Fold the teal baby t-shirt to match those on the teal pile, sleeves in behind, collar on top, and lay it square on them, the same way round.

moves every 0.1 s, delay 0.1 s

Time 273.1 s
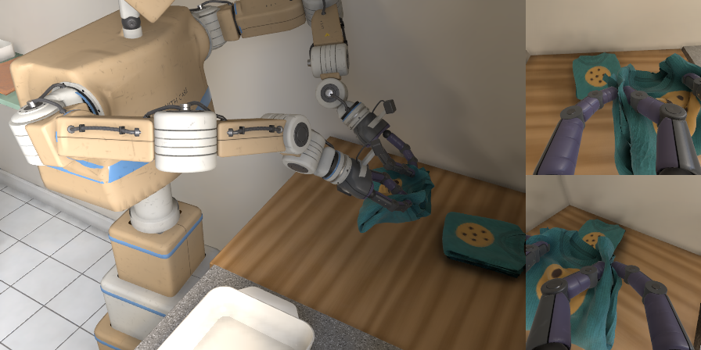C535 R567659451586550500499503400001t500485644i500503646e468600415 L578659480571550450444496417001t500516645i500499645e532595564

R498499500 Le488473481
Le487476479
Le489482484
L499498501
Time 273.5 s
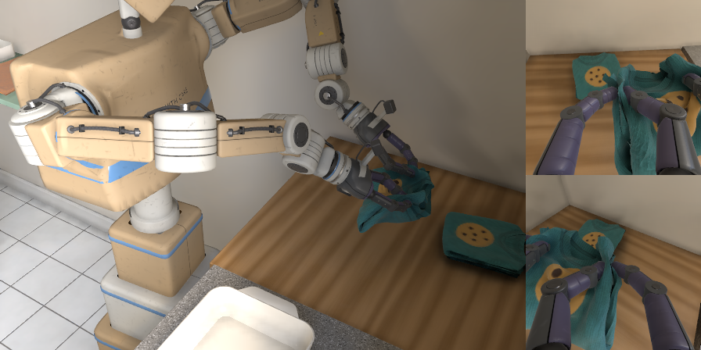C535 R567659451587550501499503400001t500485644i500503646e468600415 L578658480571550450444496417001t500516645i500499645e527585558

hold
hold
hold
hold
R498498499 L498499499
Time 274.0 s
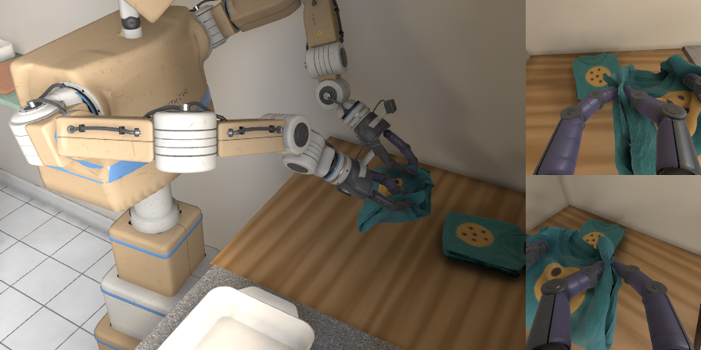C535 R567659451586550501499503400001t500485644i500503646e468600415 L578658480571550450444496417001t500516645i500499645e526584557

R496498497500501500500 L497499497 B500501501
R494499494 L495498494 B501503503
R493499492 L493498491 B502505505
R492499489500501500500 L493499489501501500500 B502507506
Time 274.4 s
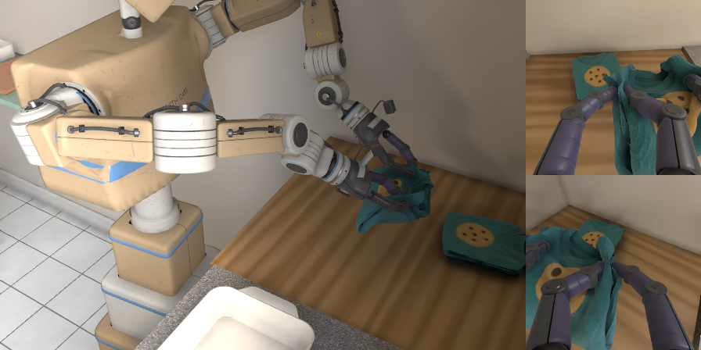C535 R567659451586550500499503400001t500485644i500503646e469600415 L577659479571550451445497417001t500516645i500499645e526584557

R489498485500502500500 L491499485500502500500 B503509508
R487498483500502500500 L489498483500502500500 B503511509
R486498481500502500500 L488498481500502500500 B504513511
R484498479499503500500 L487498478500503500500 B504514512
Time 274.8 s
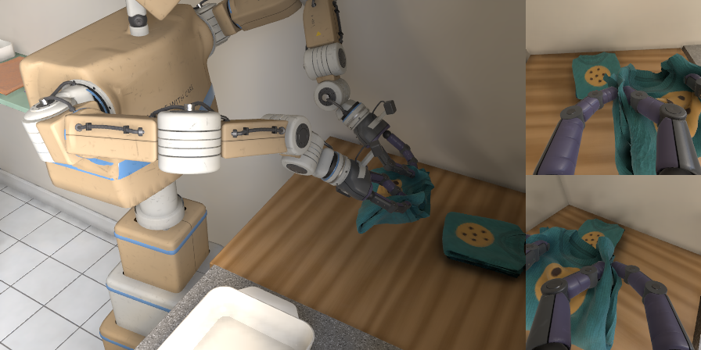C535 R567659451587550500498504400001t500485644i500503646e471599413 L578658479571550451444497417001t500516645i500499645e527585557

R483499478499503500500 L486499477500503500500 B504514513
R483499477500503500500 L485498476500503500500 B504515513
R483498476 L484498475 B505516513
R483498476500502500500 L485499476500502499500 B505516513
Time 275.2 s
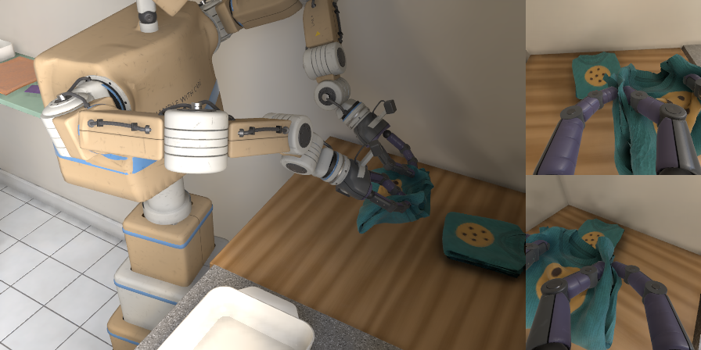C535 R567659451587550500498503400001t500485644i500503646e473598411 L578658479571550451444497417001t500516645i500499645e527587558

R483499477500503500500 L486499476500503499500 B504515513
R483499478500503500500 L486498477500503500500 B504514513
R484498479500503500500 L486498478499503500500 B504513512
R486498481 L488498481499502500500 B504513511
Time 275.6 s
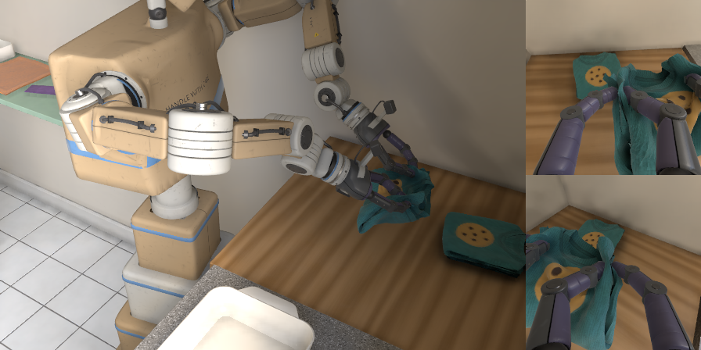C535 R567659451587550500498503400001t500485644i500503646e475597410 L578659479571550450444497417001t500516645i500499645e527589559

R488499484500502500500 L489499483500502500500 B503511509
R490499487 L490499486500502500500 B503509508
R491498489499501500500 L492498489 B502508507
R493498492499501500500 L494498492500501500500 B502506505
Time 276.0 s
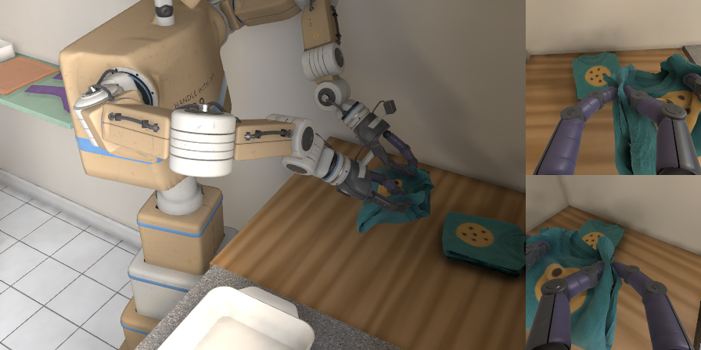C535 R567659451587550501499503400001t500485644i500503646e475597410 L578659479571550451444497417001t500516645i500499645e527590560

R495499496500501500500 L496498496 B501504503
R497499498
hold
hold
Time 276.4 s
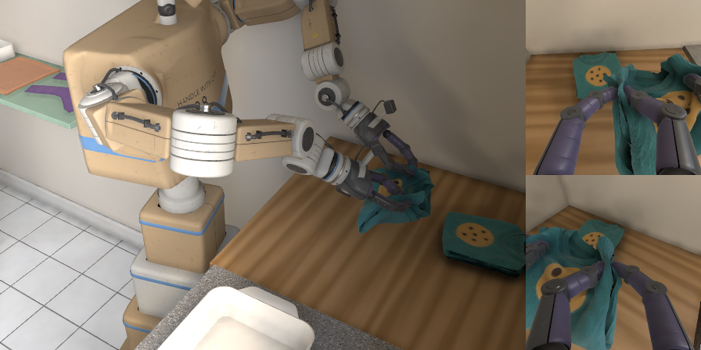C535 R567659451587550500498503400001t500485644i500503646e475597410 L578659480571550451444497417001t500516645i500499645e526590560

hold
hold
hold
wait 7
B503500500
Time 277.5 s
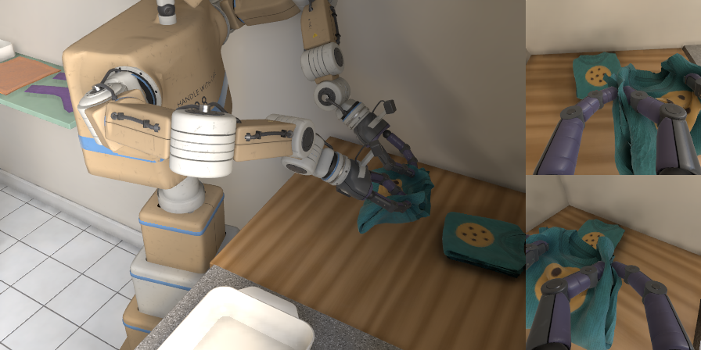C535 R567659451587550500498503400001t500485644i500503646e475597410 L578659480571550451444497417001t500516645i500499645e526590560

B510500500
L500499501 B519500499
B527500499
B533501499
